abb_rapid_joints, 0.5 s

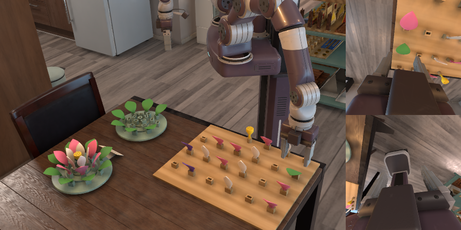R joints -11 6 21 128 0 25 11, 321 -137 212, 0 0 -100, 0 -100 0, 94. L joints 109 39 24 87 0 31 -57, -77 590 108, 0 -1 -100, 79 -62 1, 62. Torso joints 709. Base. Camera 239 1498 872, 5 -84 -54, -100 -1 -7
T_ROB_R: MoveAbsJ [-11.0,6.3,20.9,127.8,0.0,25.1,11.1], vmax, fine, tool0;
T_ROB_R: g_MoveTo 94.0;
T_ROB_L: MoveAbsJ [108.9,38.8,24.0,86.8,0.3,30.8,-57.1], vmax, fine, tool0;
T_ROB_L: g_MoveTo 61.5;
Set_torso [709.4];
Set_base [0.0,0.0,0.0];

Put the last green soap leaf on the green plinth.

T_ROB_L: MoveAbsJ [108.7,44.4,25.6,83.7,-0.6,26.0,-56.1], vmax, fine, tool0;
Set_base [0.1,0.0,0.0];
